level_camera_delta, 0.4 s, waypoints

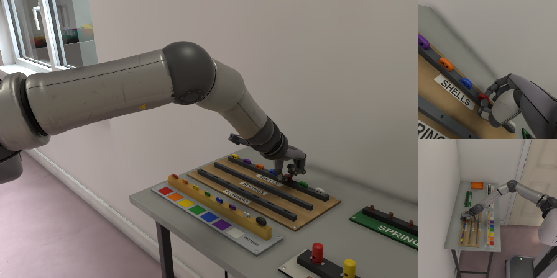R 168 468 870, 8 100 6, 82 -10 57, 0, tips 15 30 90, 16 46 92, 5 37 57, -8 35 51. Base. Camera 1265, -2 38 93, 100 5 0

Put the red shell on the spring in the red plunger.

R485468501500500500500t501502499i500498499m500500500r500500500 B500500500
